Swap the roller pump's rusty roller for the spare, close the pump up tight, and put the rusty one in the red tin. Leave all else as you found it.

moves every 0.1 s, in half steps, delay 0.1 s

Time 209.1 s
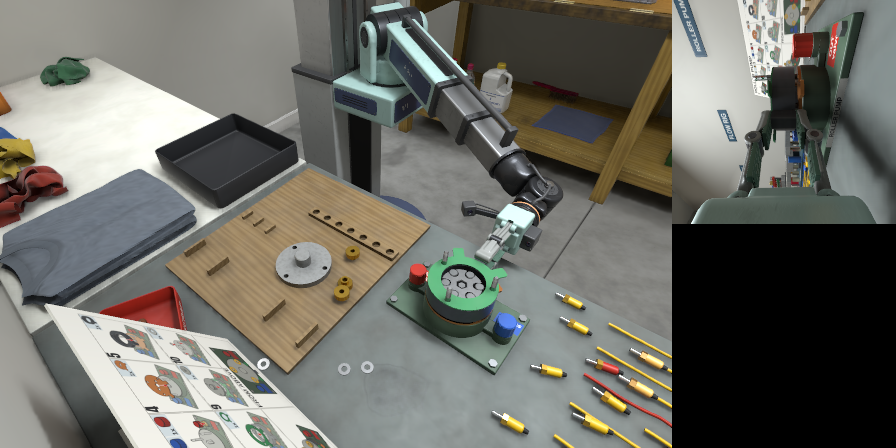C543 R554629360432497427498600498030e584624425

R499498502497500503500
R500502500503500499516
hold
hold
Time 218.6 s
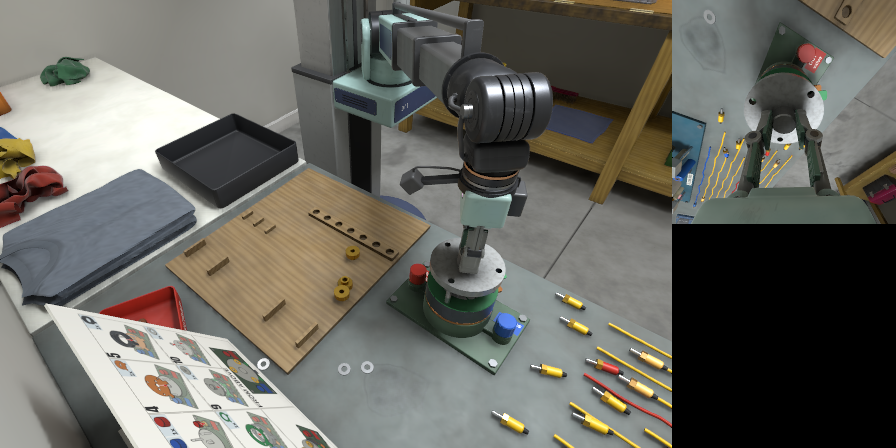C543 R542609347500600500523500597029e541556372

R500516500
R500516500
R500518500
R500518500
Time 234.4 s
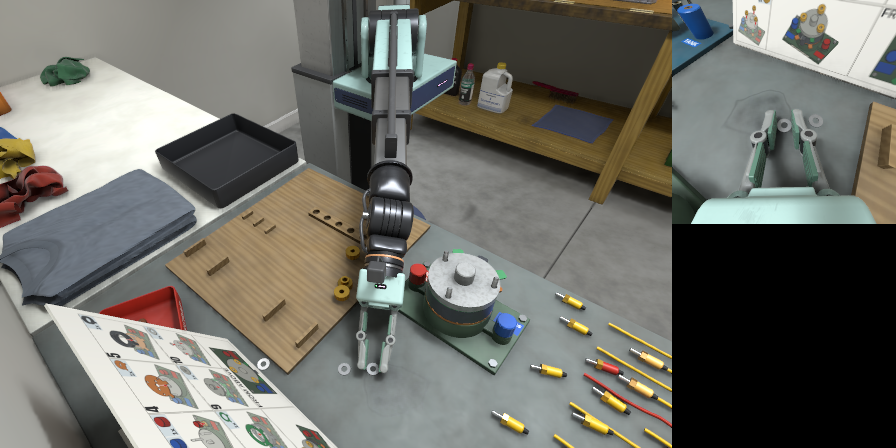C543 R505640324482550415402500520019e518609397

hold
R500490500
R500482500
R500468500
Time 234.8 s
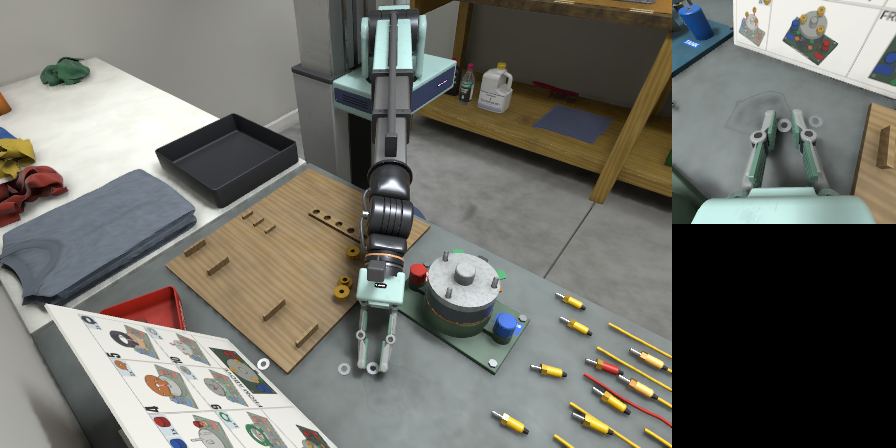C543 R505639324482550415402500520019e518609397

R500458500
R500442500
R500430500
R500416500
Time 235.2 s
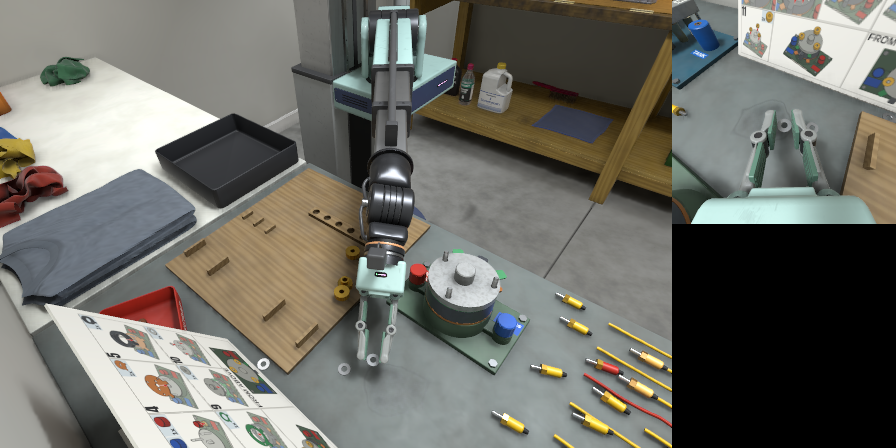C543 R505632324482550415402500520019e518603397

R500412500
R506408502500502500500
R517410507
R539424515500506500500
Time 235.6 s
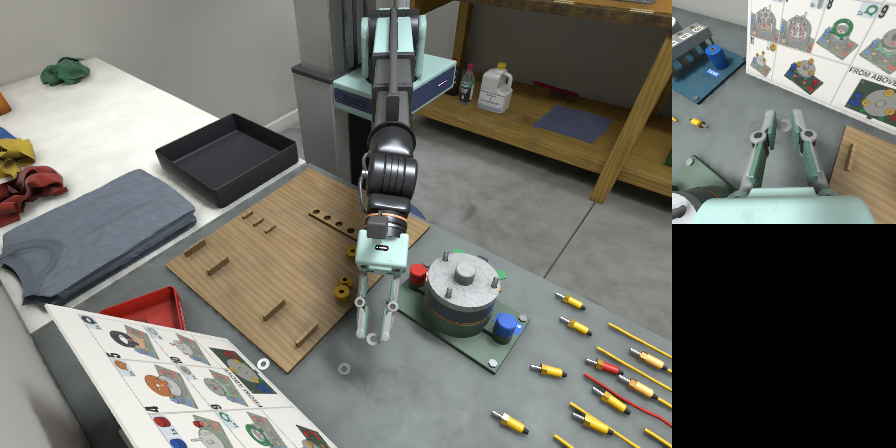C543 R505617324482550415402500521019e518591397

R561444525500508500500
R581468533500510500500
R592486538500510500500
R598496540500510500500
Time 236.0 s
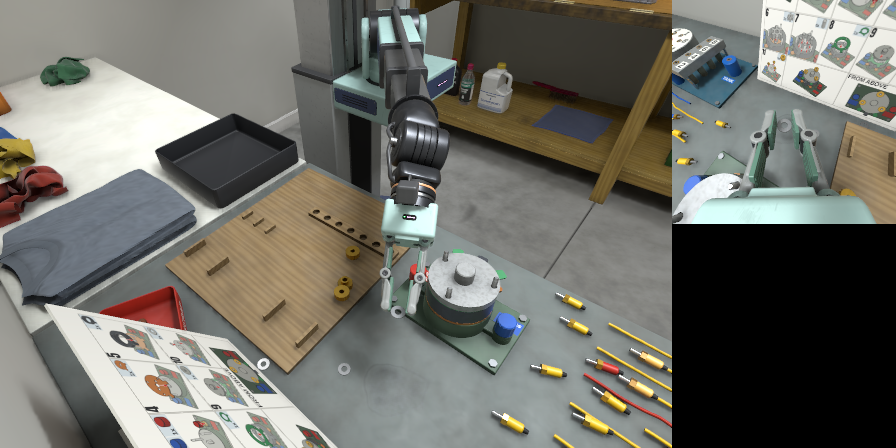C543 R516608329478550416403500525019e527581400

R600498541500512500500
R600500541500512500500
R598500540500512500500
R598500540500512500500
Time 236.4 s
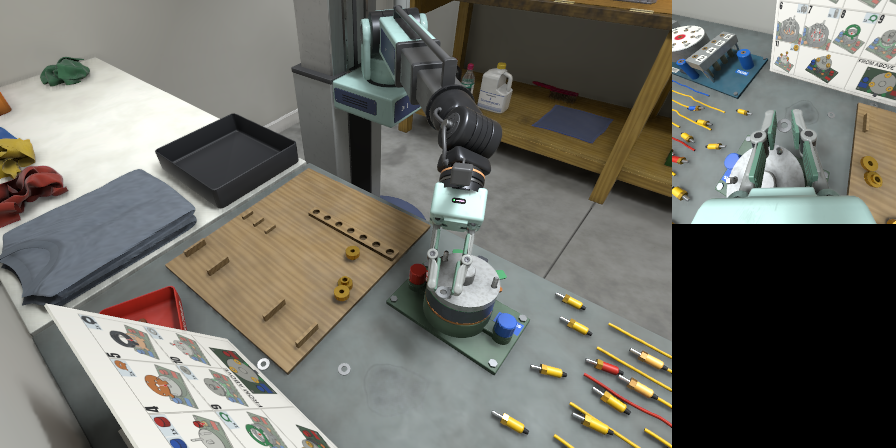C543 R532608335473550418405500531019e544581406

R596502540500512500500
R587506536500510500500
R572514529500508500500
R548520521
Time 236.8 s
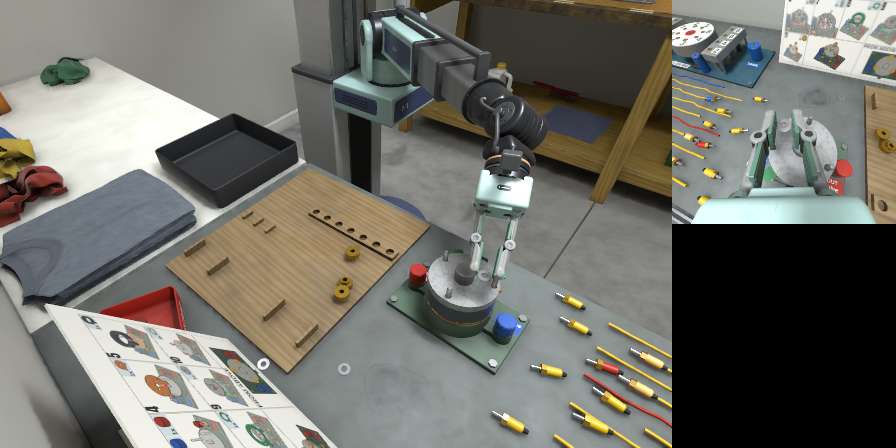C543 R548608342467550420407500537019e560581412

R526524511
R509518504
hold
hold
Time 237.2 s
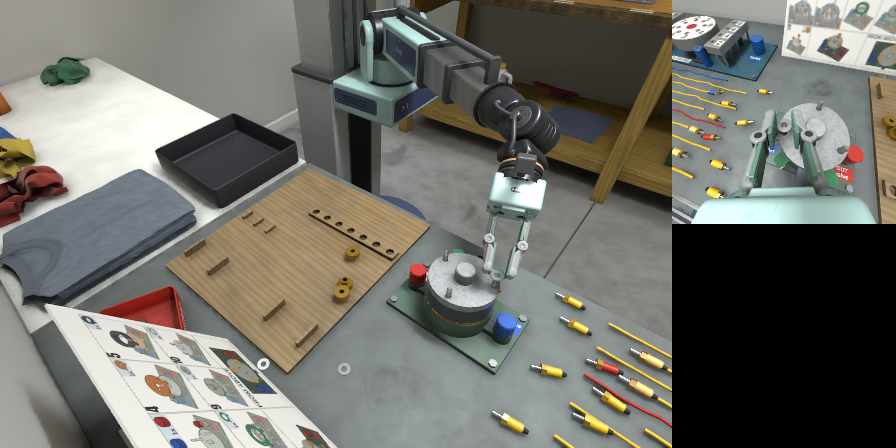C543 R552612344466550420408500539019e566584414

hold
R500504500
R500506500
R500508500
R500508500
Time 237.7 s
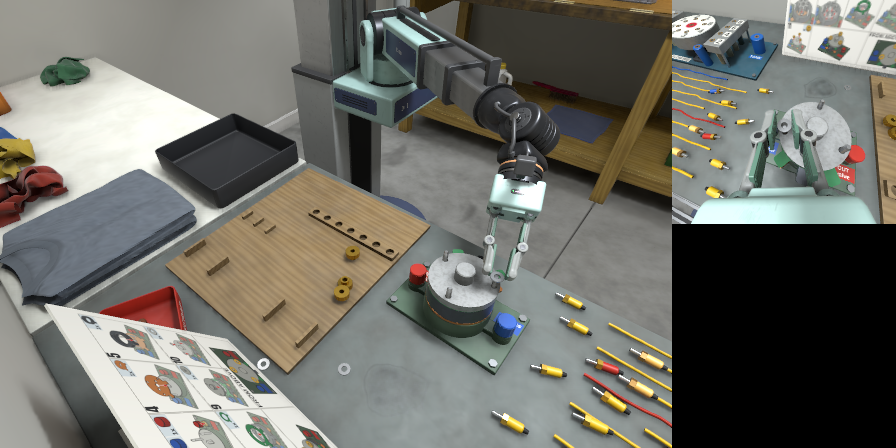C543 R553612344466550420408500539019e566585414

R500510500
R500512500
R500516500
R498520499
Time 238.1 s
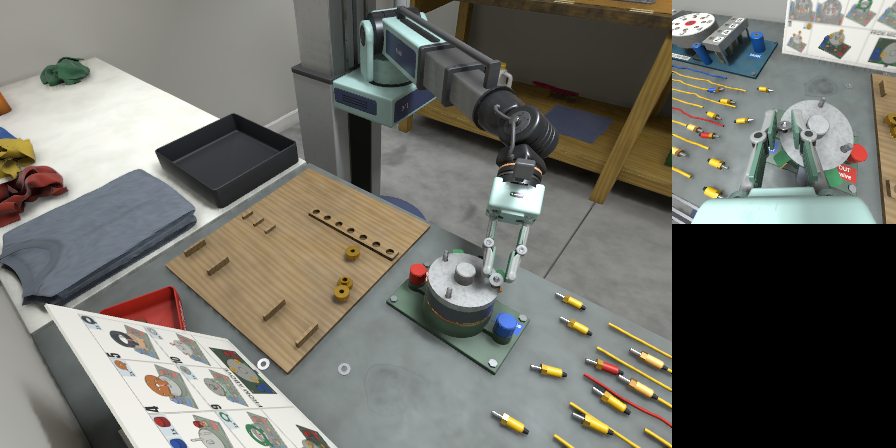C543 R553614344466550420408500539019e566586414

R499522497
R499520497
R500514500
R500508500500500500505
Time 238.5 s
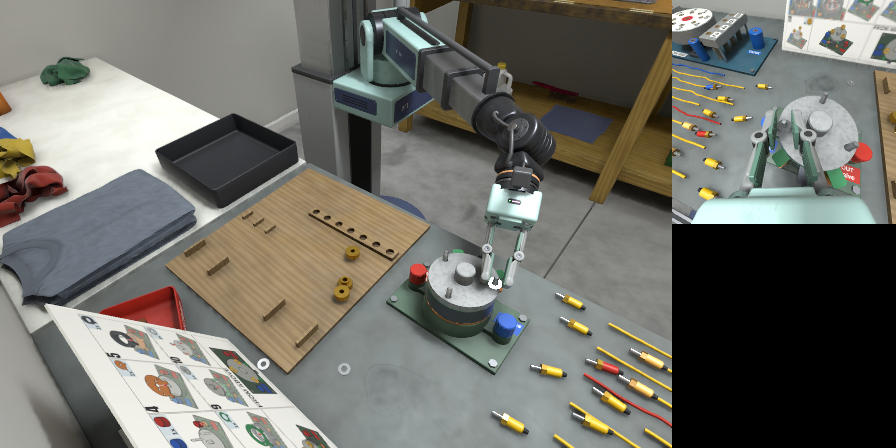C543 R552617344466550420408500539018e566589414

R500504500
hold
hold
hold
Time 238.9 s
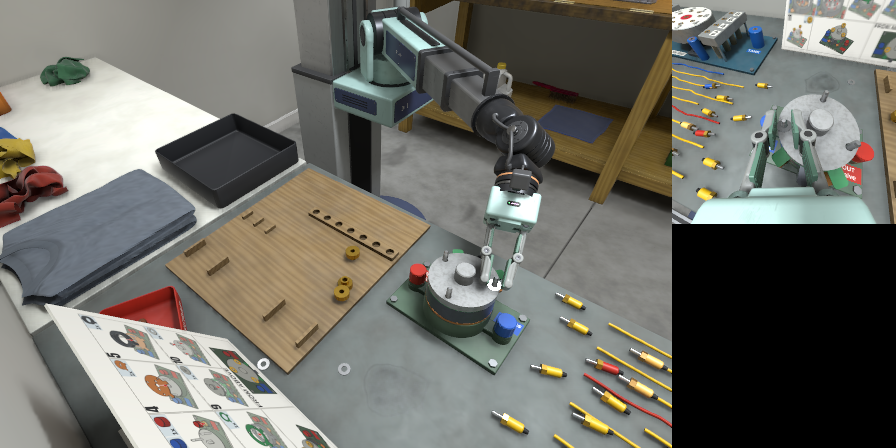C543 R553618344466550420408500539024e566590414

hold
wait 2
R500488500
R500474500
R500458500
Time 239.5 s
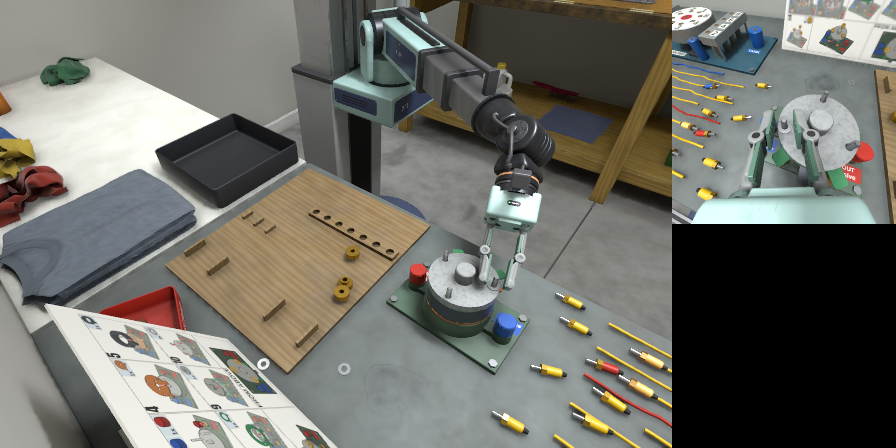C543 R552617344466550420408500539024e566589414

R493452497
R464458489500502500500
R430468476500504500500
R395484465500508500500
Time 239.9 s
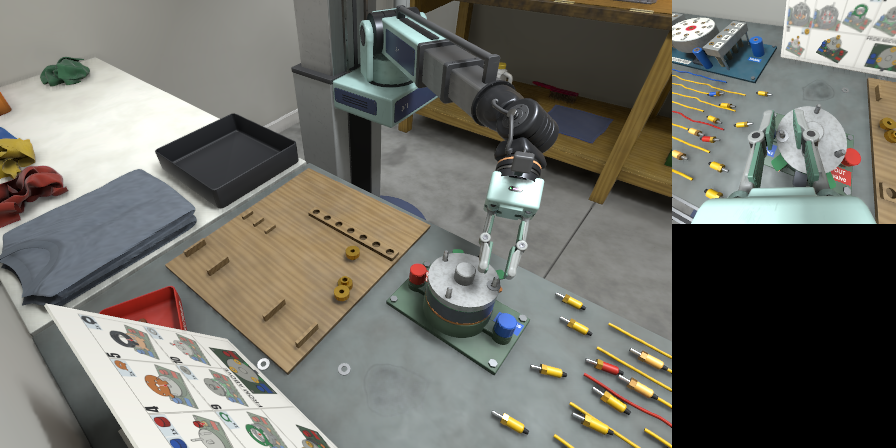C543 R548609342466550421408500540024e563582412

R376496459500508500500
R367502455500508500500
R362504455500508500500
R362504455500508500500
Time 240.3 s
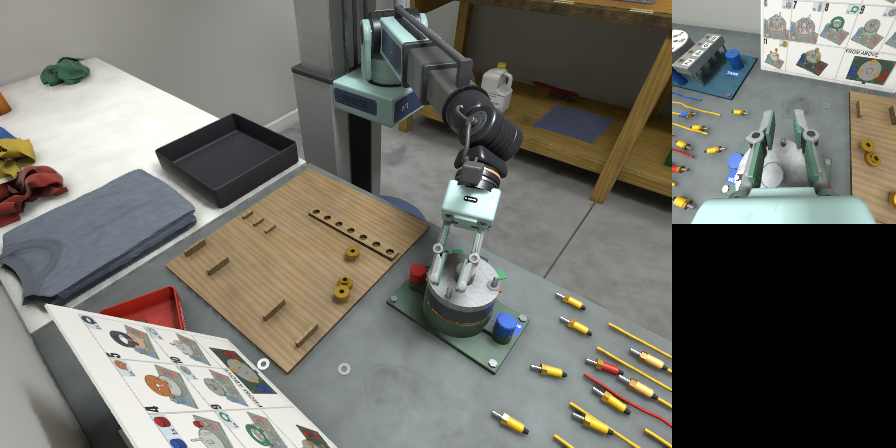C543 R529609336463550422410500543024e551582406

R364506456500510500500
R366514457499510502500
R372526458499508502500
R397552466500506500500
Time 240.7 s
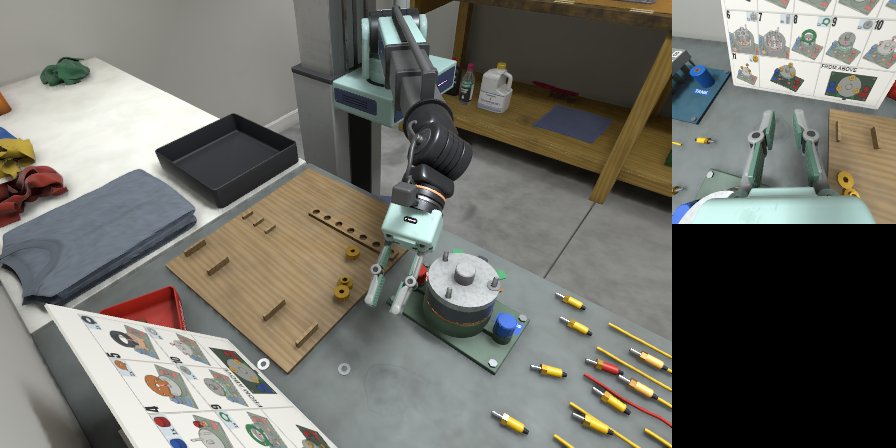C543 R507610329459550424412500548024e533582398

R425576476500504500500
R460596487
R481602494
R496596500
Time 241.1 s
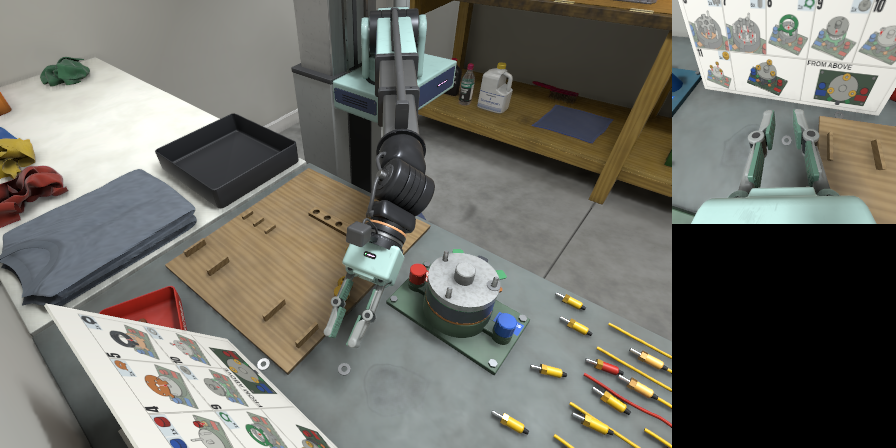C543 R494623325457550425413500550024e522592392

R499584502
R502566501
R500548500
R502528501
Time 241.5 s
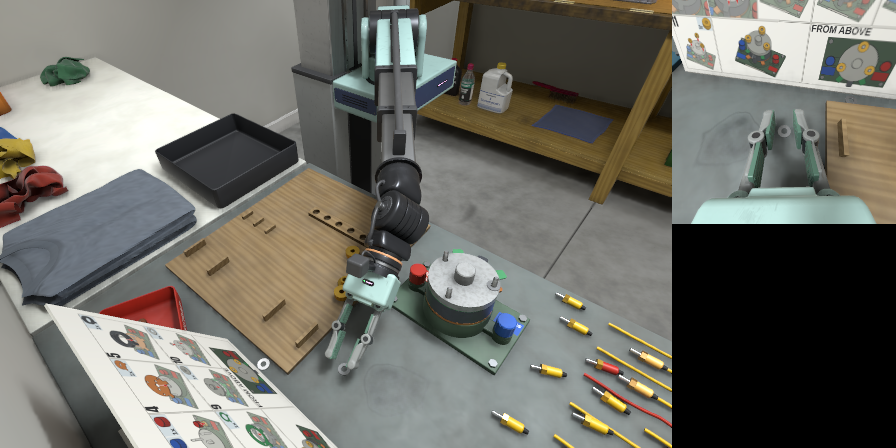C543 R494637325457550425413500550024e521606392

hold
R500504500
hold
hold
R500500500
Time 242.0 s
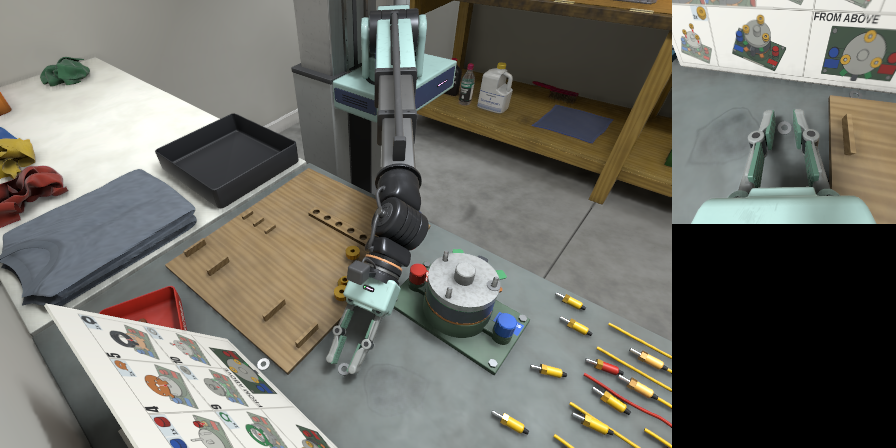C543 R494639325457550425413500550024e521608392

hold
R500506500498502499500
R500512500
R500514500
R502512501
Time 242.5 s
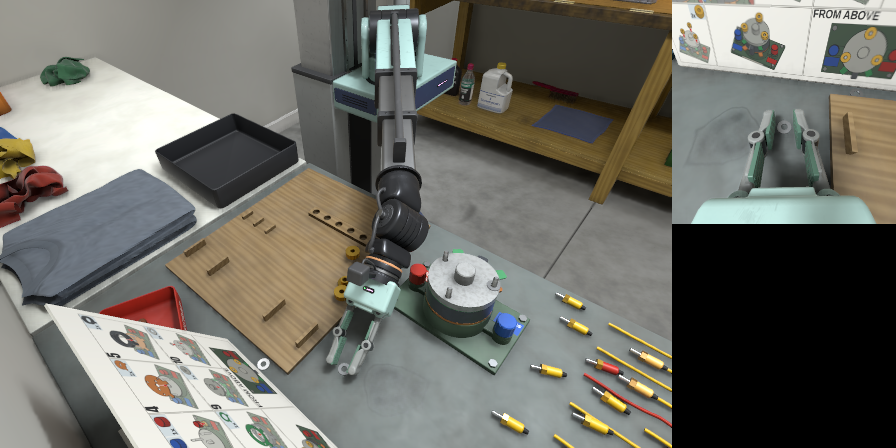C543 R494640325456550425414500550024e521609392

R500508500
hold
R500504500
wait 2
R500504500500500500495
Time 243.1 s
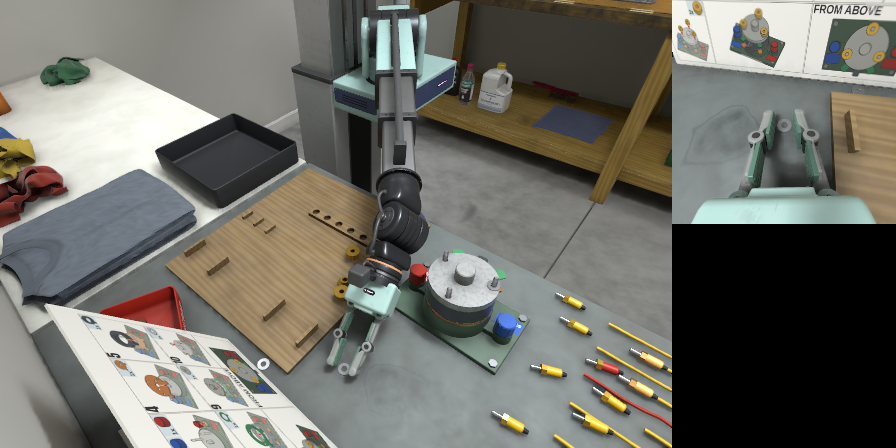C543 R494641325456549425414500551024e522610392

hold
hold
hold
hold
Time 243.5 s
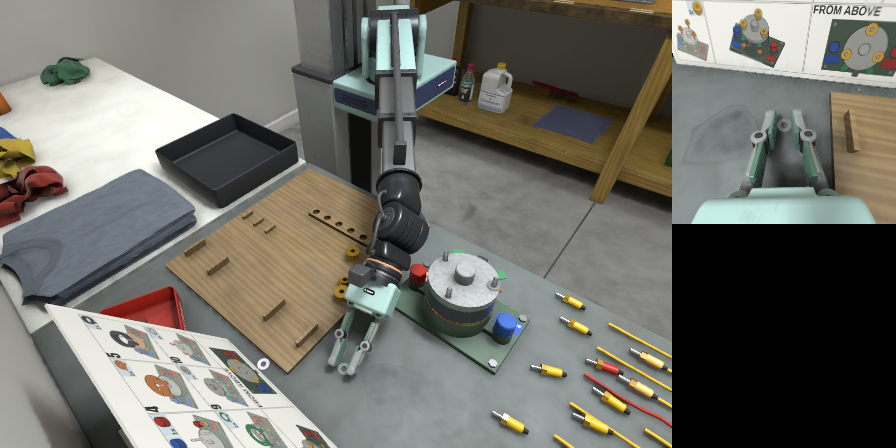C543 R494641325456549425414500551019e522610392

hold
R500504500501500498504
hold
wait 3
R500504500
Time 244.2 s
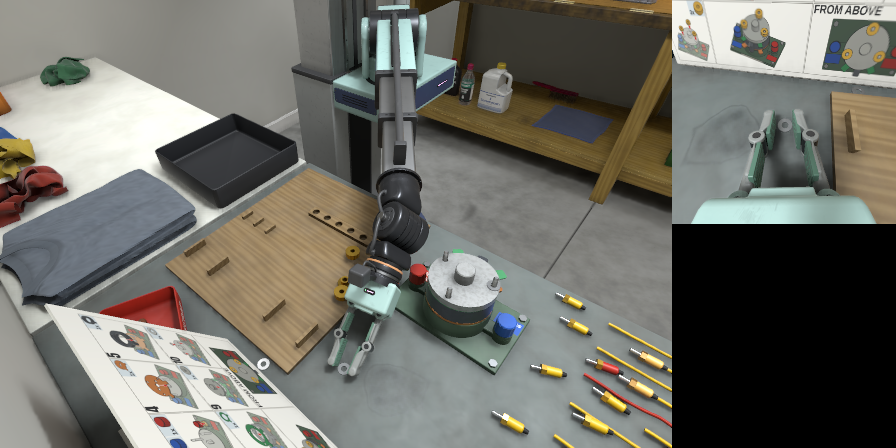C543 R494641325456549425414500550022e522610392

hold
hold
R500504500502500501497
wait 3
R500504500501500498500
hold
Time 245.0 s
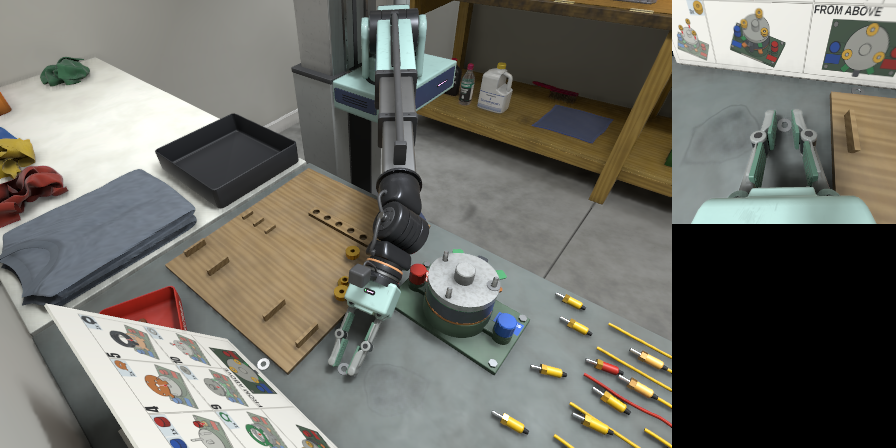C543 R494641325456549425414500550019e522610392

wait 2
R500504500500500500503
hold
R500502500
R498498499
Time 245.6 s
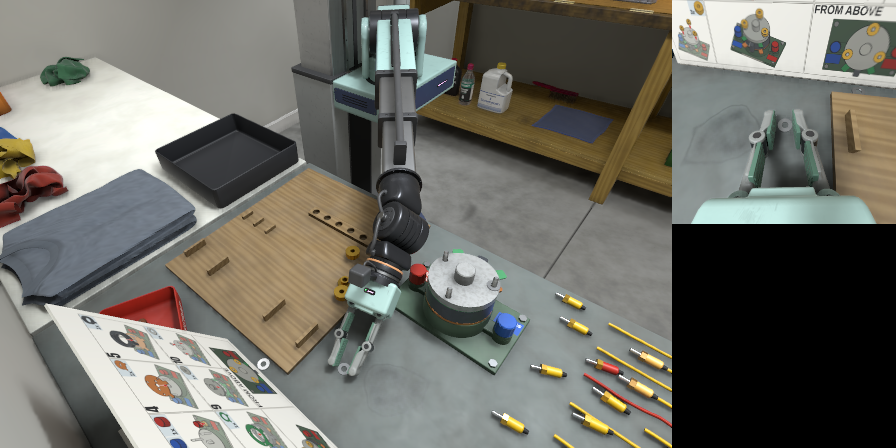C543 R494641325456549425414500550023e522610392

R498494499500504500500
R499492502497508501500
R502492501495510502500
hold
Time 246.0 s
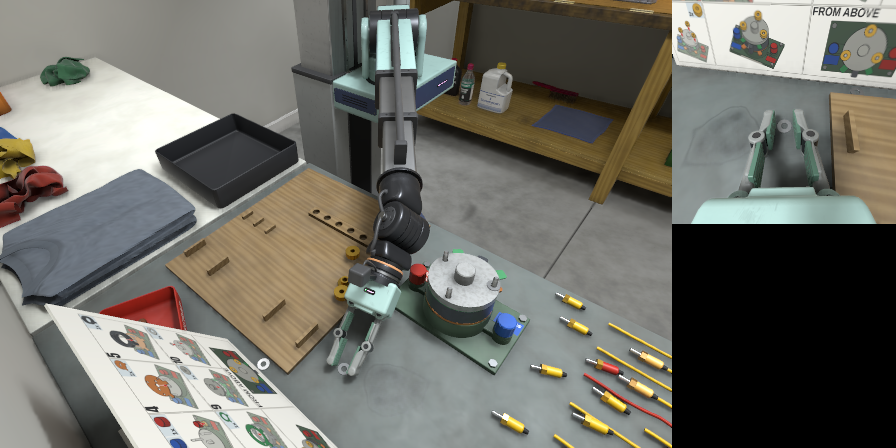C543 R494640325454548425415500552023e523610392

hold
hold
hold
R497504501502498501500
R497508501
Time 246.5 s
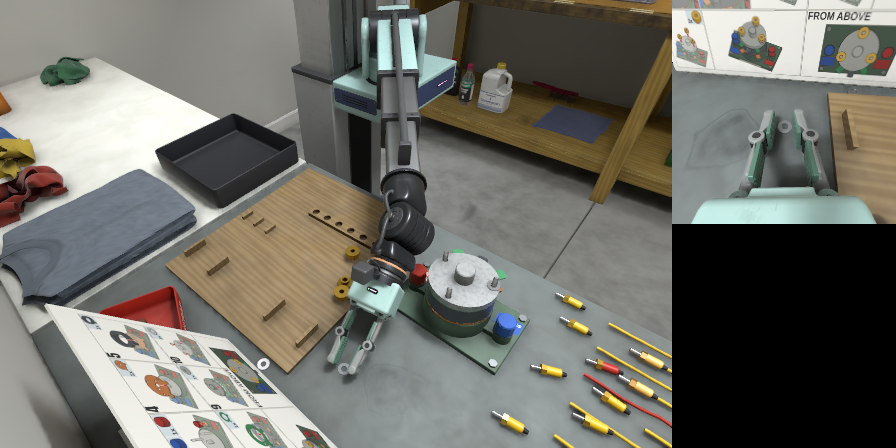C543 R494640325452547426416500554023e524610392

R497512501
R500512500
R500510500
hold
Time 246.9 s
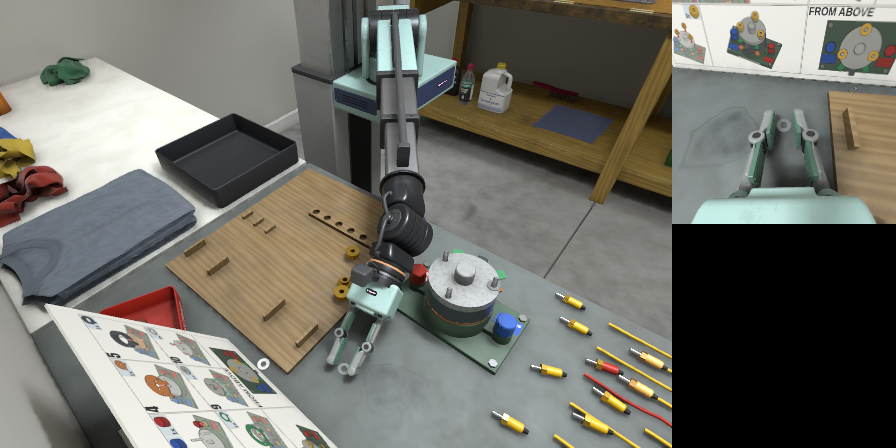C543 R494641325453547426416500554023e523611392

hold
R500508500502500501496
hold
hold
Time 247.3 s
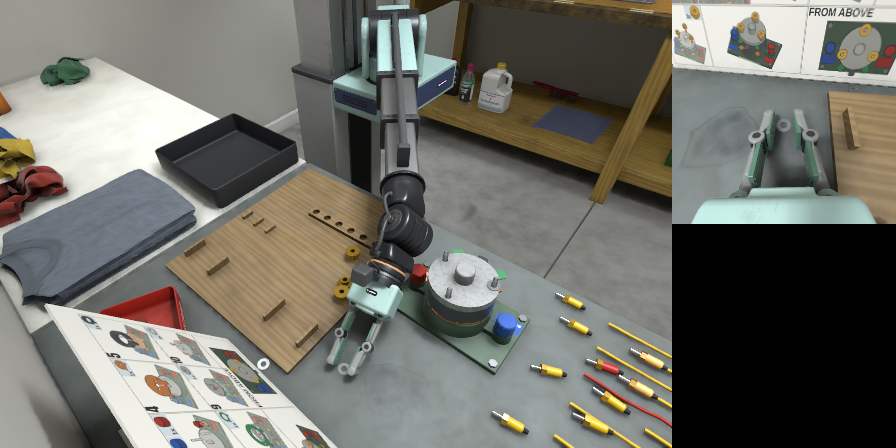C543 R494641325453547425416500554022e523611392

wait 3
R497504501
R497502501
R497500501
R497498501
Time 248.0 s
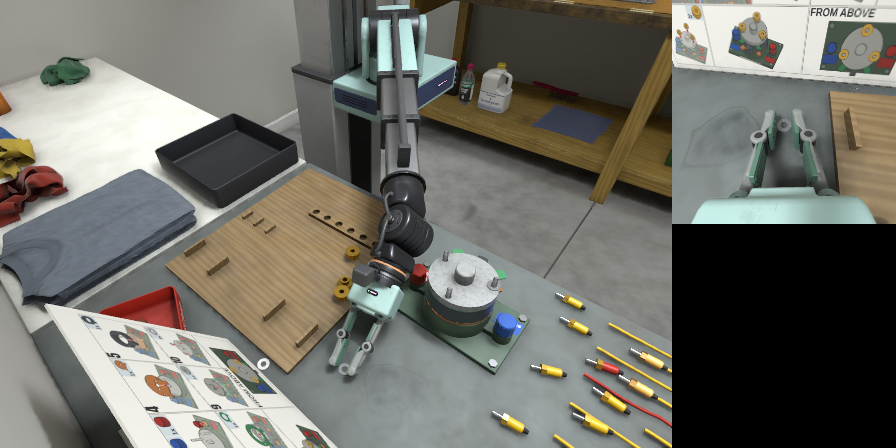C543 R494641325453547425415500553019e523611392

R497496501
R500494500
hold
hold
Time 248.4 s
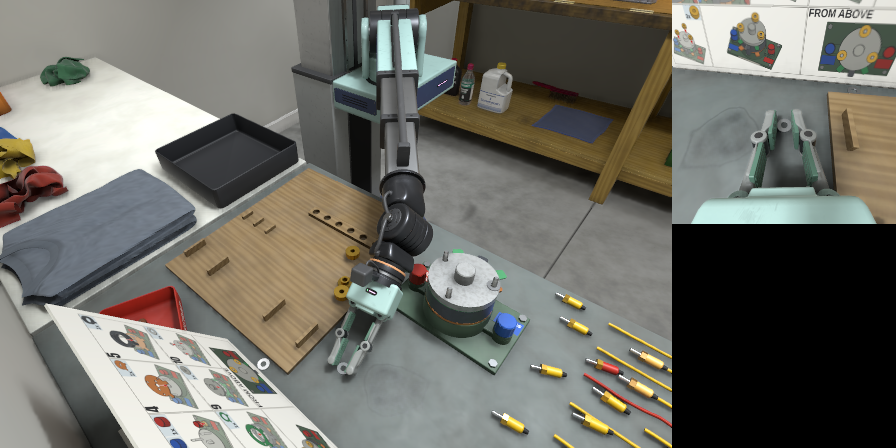C543 R494641325452547426416499554019e523611392

hold
R500492500
R500482500
R500470500
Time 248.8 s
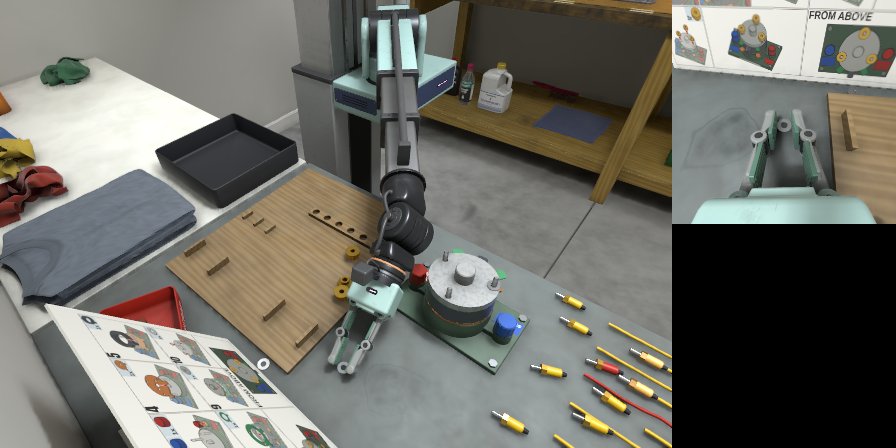C543 R494640325452547426416499554019e523610392

R500460500
R500446500
R500434500
R500422500
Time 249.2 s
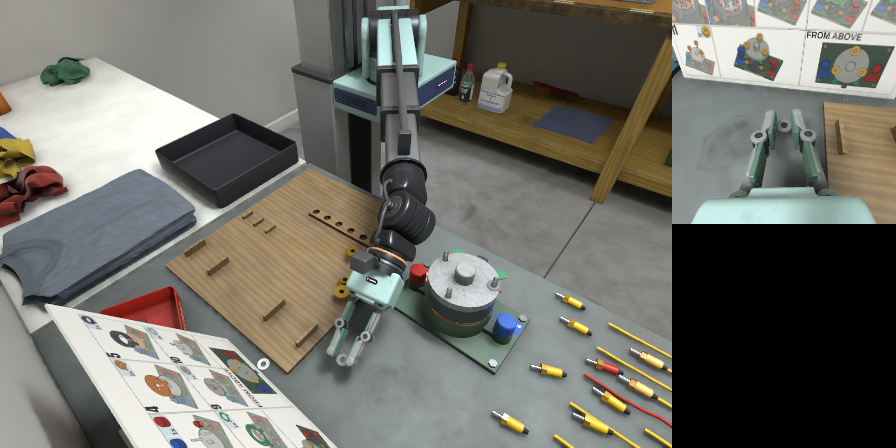C543 R494633325453547426416499554019e523605392

R500414500
R502412501
R507412505500502500500
R523420517501508498500
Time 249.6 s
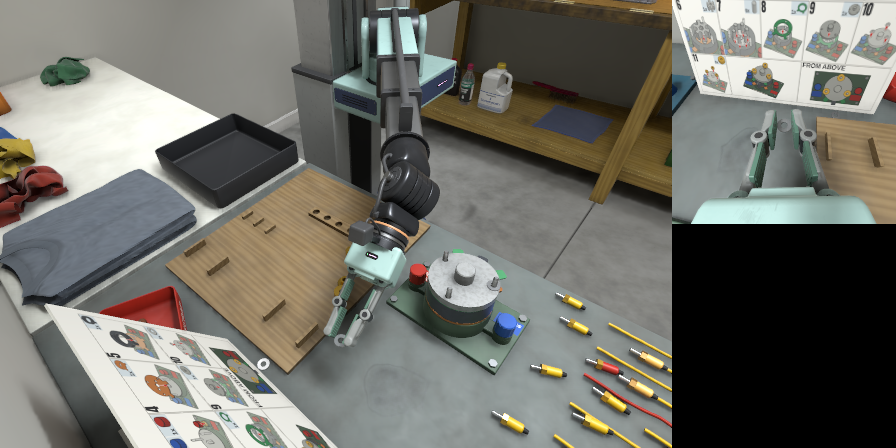C543 R494617325452548426416499554019e524590392

R541434531501514498500
R560458543503522497500
R573478553503526497500
R577492558503528499500
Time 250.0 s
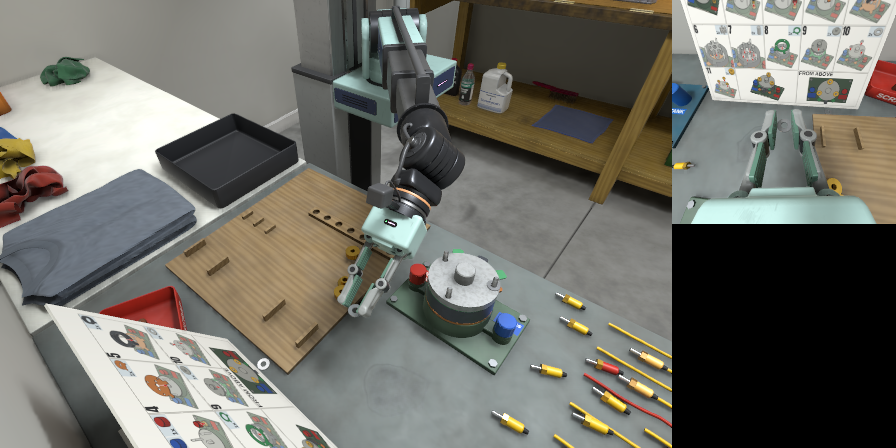C543 R503608331446550432422500562019e534581395

R580498561503528499500
R580500561500528500500
R582500562500530500500
R582500562500530500500
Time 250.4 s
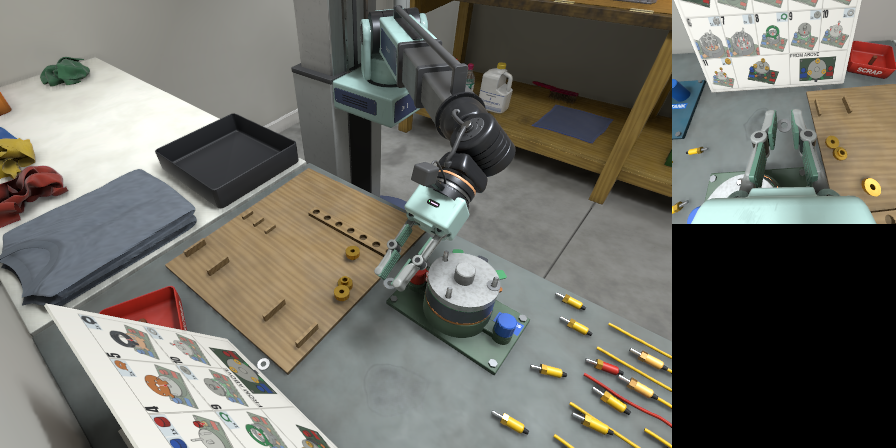C543 R515608340437550441431500573019e546581398

R582500562499530502500
R580500561498528504500
R577502560498528504500
R568508554498524504500
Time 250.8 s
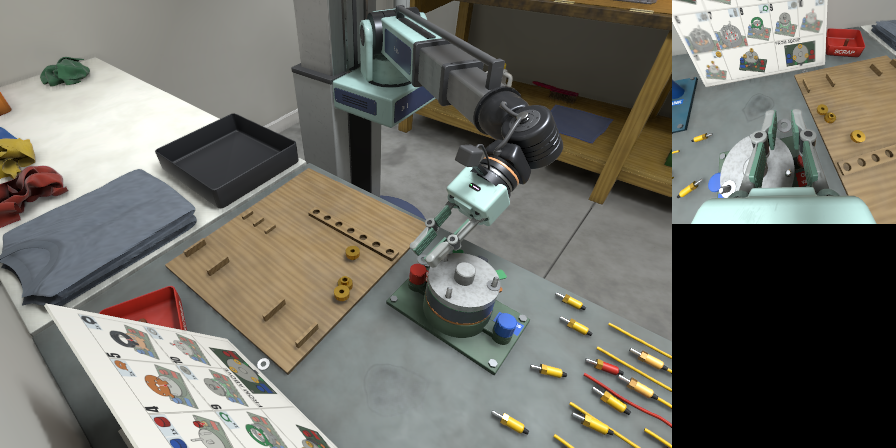C543 R528608351427549452444499583019e563581402

R555516544498520504500
R536522527499514502500
R519524512499508502500
hold
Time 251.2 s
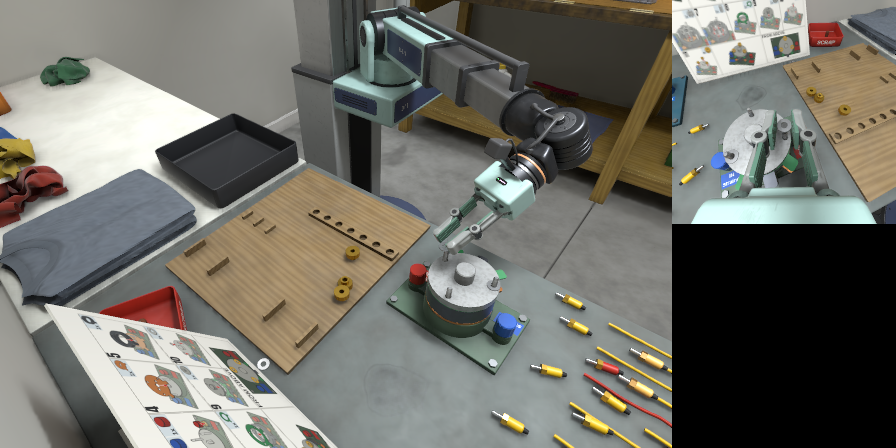C543 R537610358422547459454499589019e575584405

hold
R500502500
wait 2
R500504500
R499508502
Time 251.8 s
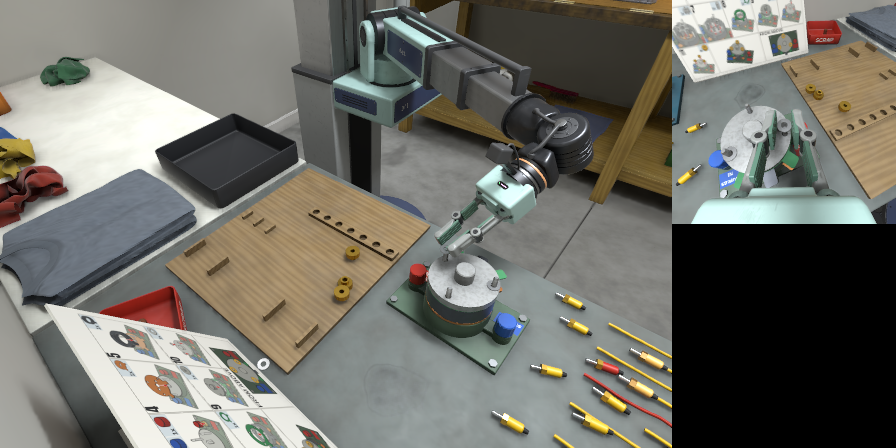C543 R538612358421547460455499589019e576586405

R499510502
R500510500
R500510500
R500512500
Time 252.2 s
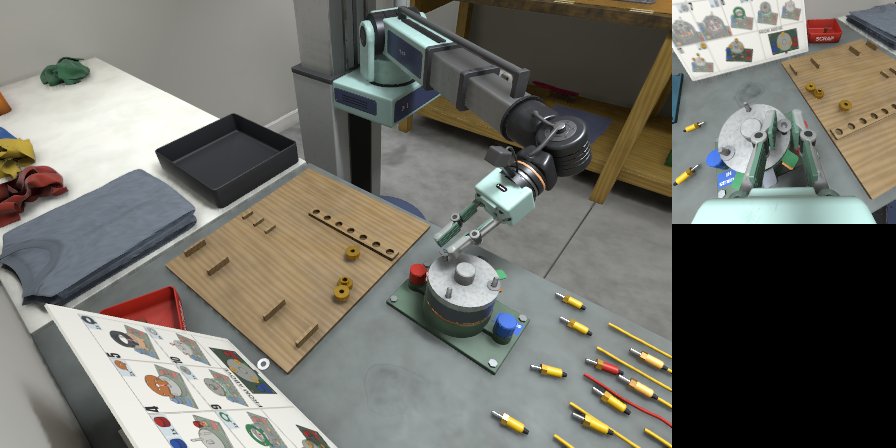C543 R538613358421547460455499589019e576587405

R500514500
R500518500
R500518500
R500518500
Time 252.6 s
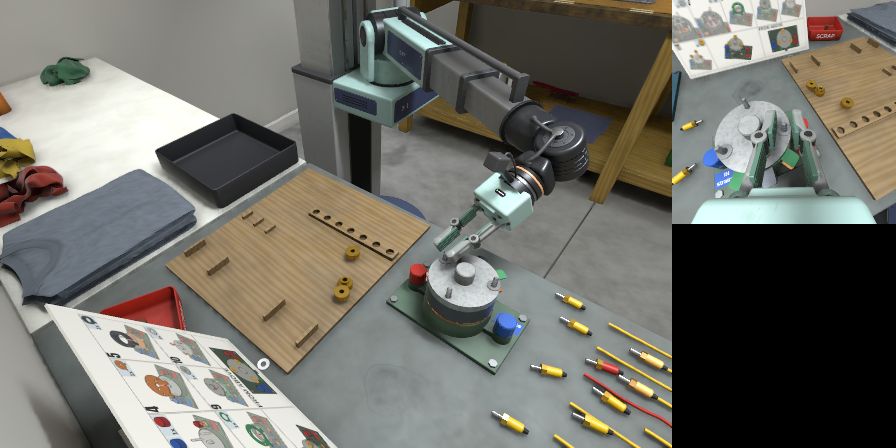C543 R538616358421547460455499589019e576590405

R500512500
R500508500500500500505
hold
hold
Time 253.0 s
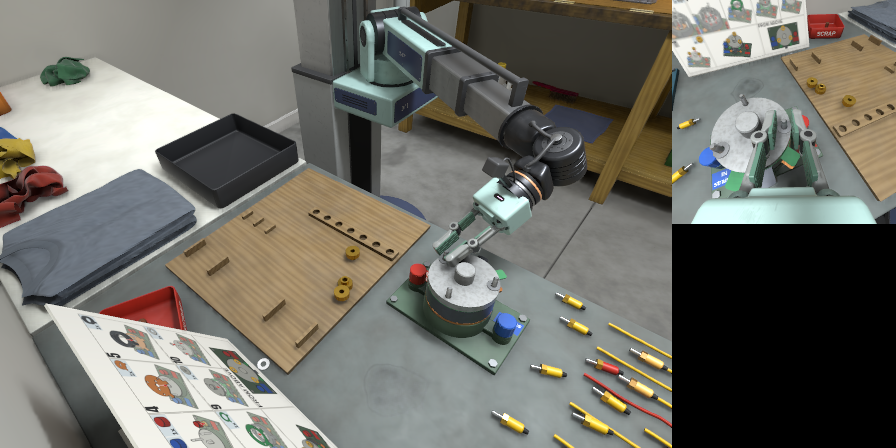C543 R538618358421547460455499589019e576591405

R500502500
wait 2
R500488500
R500476500
R500460500
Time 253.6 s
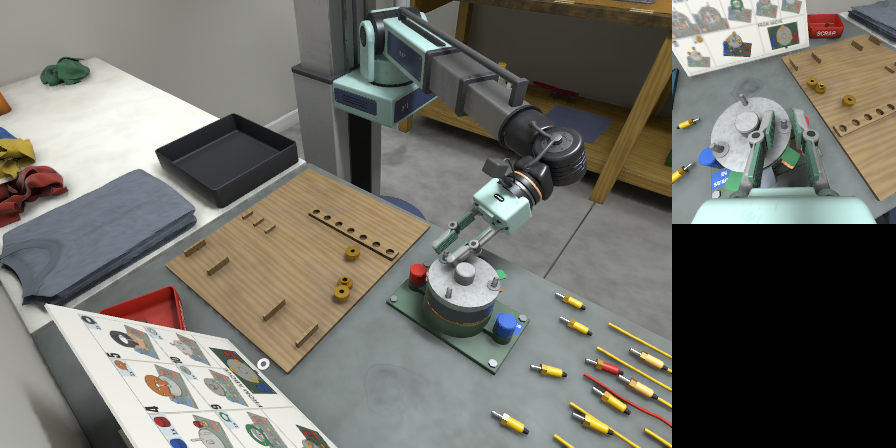C543 R538617358421547460455499589024e576591405

R494454498
R467456486502496496500
R435466474504492495500
R401480461505488493500
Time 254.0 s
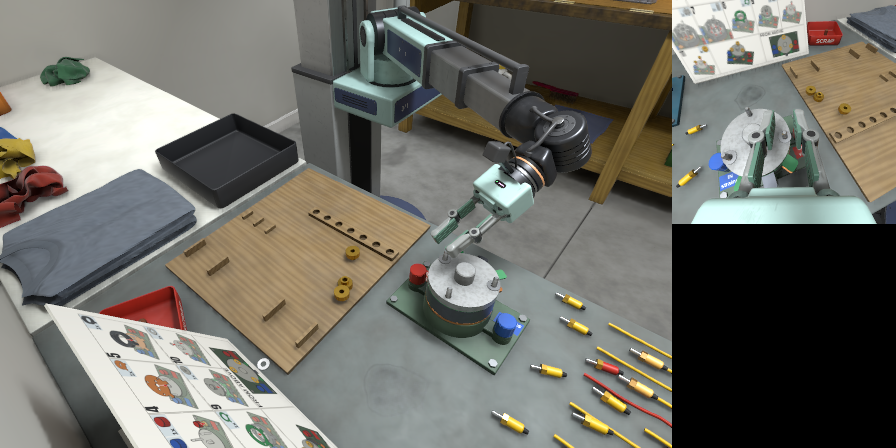C543 R535610357422548460454499589024e575585404

R385492454506484492500
R374500449506482492500
R373502447506482492500
R372502449506482492500
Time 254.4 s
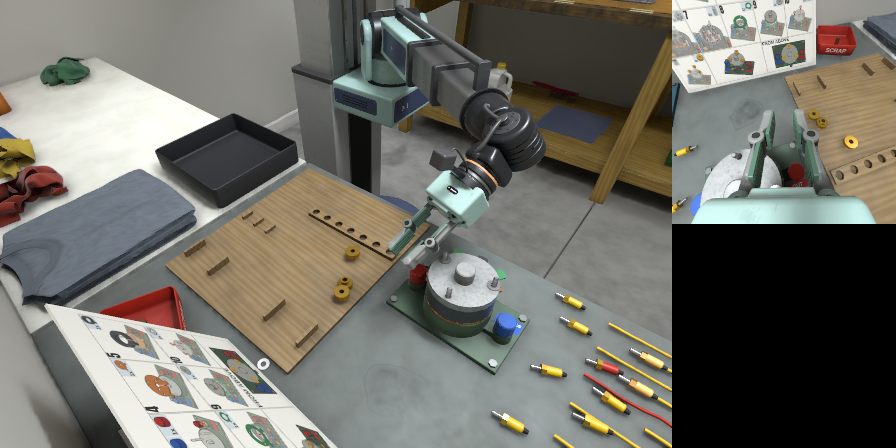C543 R516609349428553455446498584024e557581400

R372502449505482493500
R370502448505482493500
R370502448505482493500
R372504449505482493500
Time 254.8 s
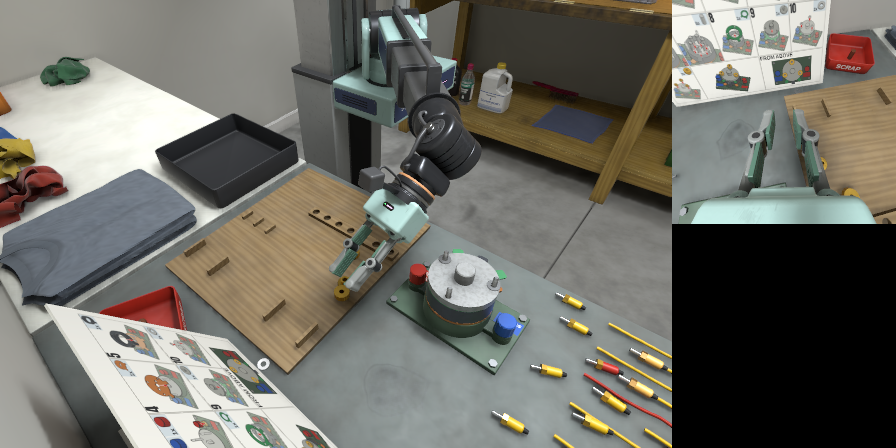C543 R494609340435557450438498578024e535579395

R372506449503482493500
R376514450502482494500
R381528453502482494500
R407554464502486496500
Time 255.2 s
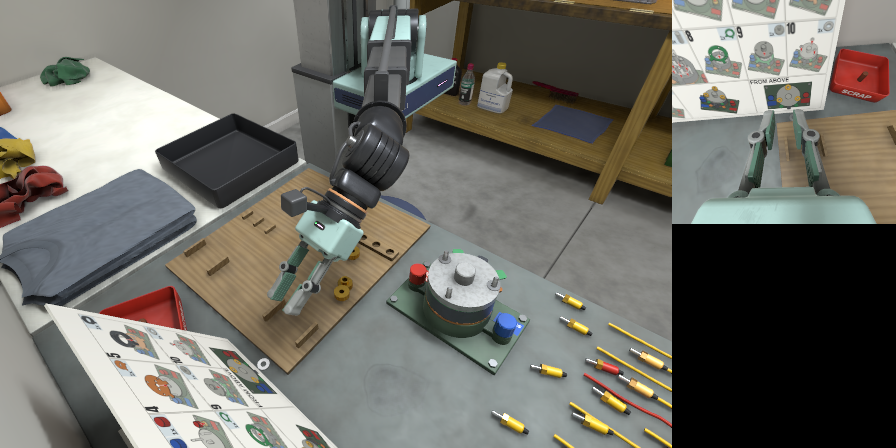C543 R473611332443561445430499571024e512578388

R435578474502490496500
R466594487
R485600495
R496592498
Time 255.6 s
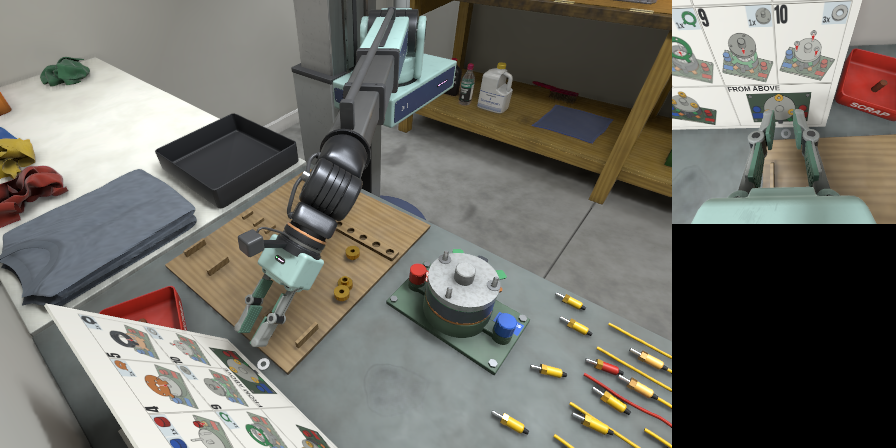C543 R462625327448563442426500567024e497590384

R500582500
R502564501
R502546501
R502526501
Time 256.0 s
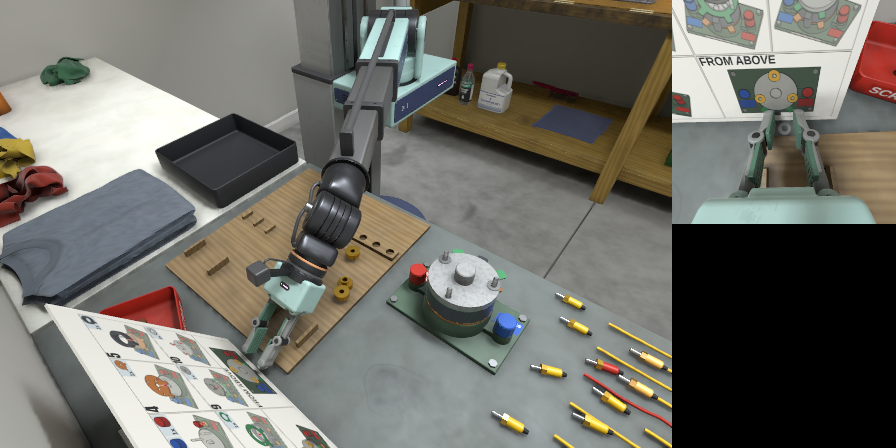C543 R462637327448563442426500567024e497599384

R500512500
hold
hold
hold
R500506500
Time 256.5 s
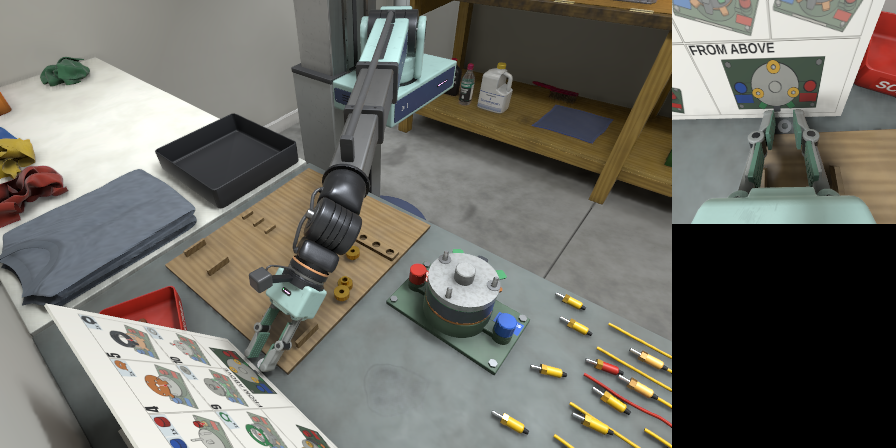C543 R462639327448563442426500567024e498602384

R498510499499500502500
R498514499
R498512499
R500508500
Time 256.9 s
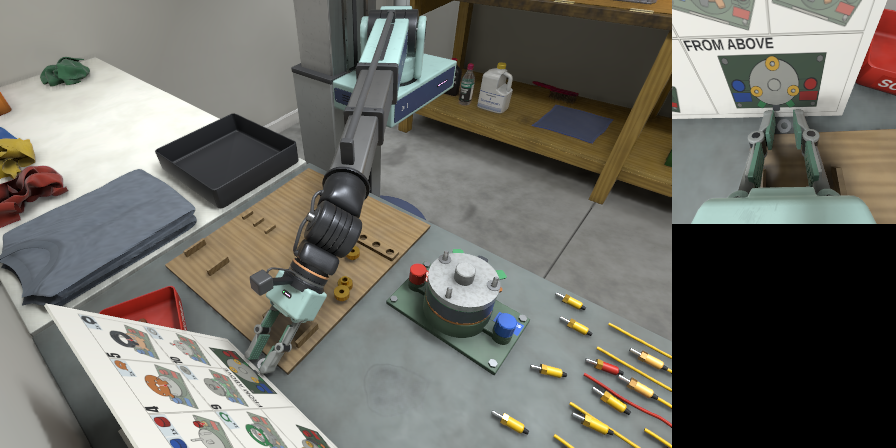C543 R462640327447562442426499567024e498603384

R500504500
hold
hold
R500504500500500500496
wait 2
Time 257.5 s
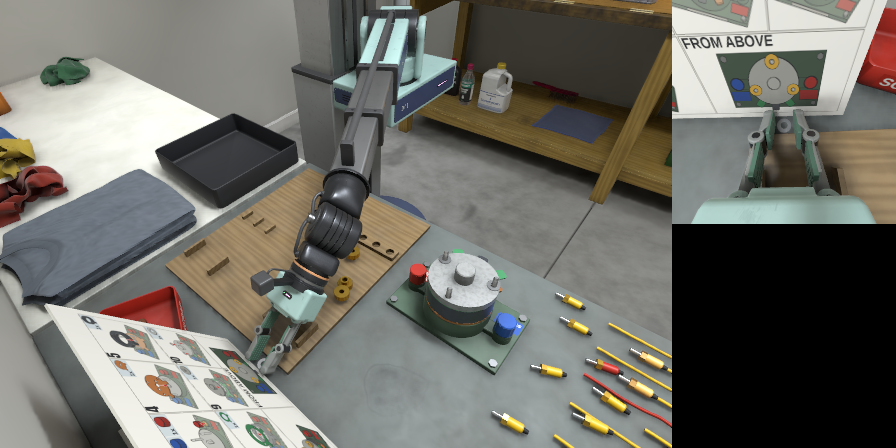C543 R462641327447562442426500567023e498604385

R500504500501500498504
R500504500501500498509
hold
hold
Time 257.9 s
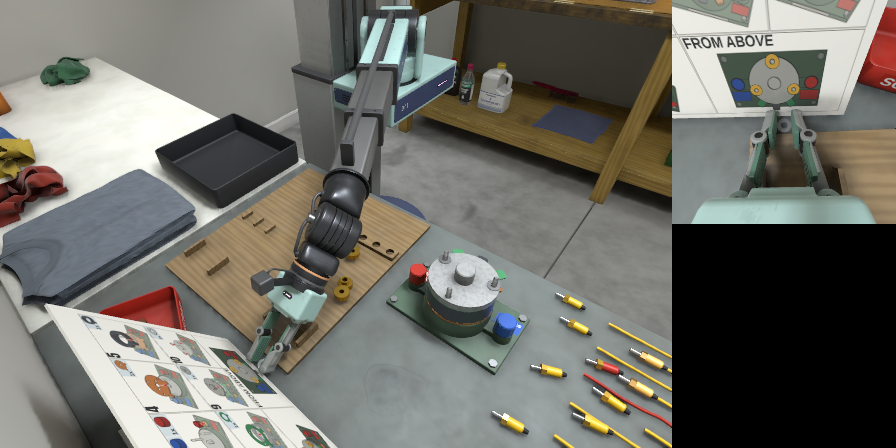C543 R462641327447562441426500567019e498604385

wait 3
R499502502
R499500502
R499498502
R500496500
R500494500
R500492500
